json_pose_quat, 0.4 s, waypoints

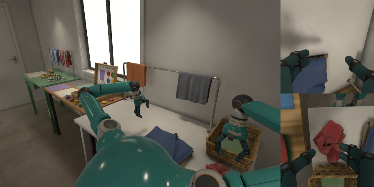R 377 -227 209, -10 -1 -100, -2 100 -1, 51, tips 0 -35 146, 12 34 147, -12 33 147. L 483 343 182, 42 1 -91, 91 0 42, 79, tips 0 49 145, 12 -48 146, -12 -48 146. Base. Camera -268 -280 695, 70 61 -36, 66 -75 0
{"right": {"position": [0.377, -0.227, 0.209], "rotation": [0.048, 0.010, -0.999, 0.003], "gripper": 0.051, "thumb": [0.000, -0.035, 0.146], "index": [0.012, 0.034, 0.147], "middle": [-0.012, 0.033, 0.147]}, "left": {"position": [0.483, 0.343, 0.182], "rotation": [0.150, 0.691, 0.690, 0.155], "gripper": 0.079, "thumb": [0.000, 0.049, 0.145], "index": [0.012, -0.048, 0.146], "middle": [-0.012, -0.048, 0.146]}, "base": [0.000, 0.000, 0.000]}

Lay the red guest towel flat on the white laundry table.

{"right": {"position": [0.373, -0.228, 0.204], "rotation": [0.064, -0.003, -0.998, 0.000], "gripper": 0.059, "thumb": [0.000, -0.039, 0.146], "index": [0.012, 0.038, 0.147], "middle": [-0.012, 0.038, 0.147]}, "left": {"gripper": 0.080, "thumb": [0.000, 0.050, 0.145]}}
